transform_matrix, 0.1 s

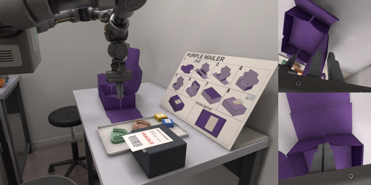R 460 -127 68, 2 -1 -100, -100 0 -2, 1. L 558 122 186, -4 -40 -92, 97 19 -13, 14. Base. Camera 221 -893 330, 39 87 -29, 92 -40 0
right matrix: -0.004 -1.000 0.018 0.460 -1.000 0.004 -0.007 -0.127 0.007 -0.018 -1.000 0.068; gripper: 0.001
left matrix: -0.226 0.973 -0.041 0.558 0.897 0.191 -0.399 0.122 -0.381 -0.127 -0.916 0.186; gripper: 0.014
base: 0.000 0.000 0.000

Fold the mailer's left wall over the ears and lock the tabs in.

right matrix: -0.004 -1.000 0.018 0.461 -1.000 0.004 -0.006 -0.128 0.006 -0.018 -1.000 0.061; gripper: 0.006
left matrix: -0.227 0.973 -0.037 0.559 0.896 0.193 -0.400 0.121 -0.383 -0.124 -0.916 0.185
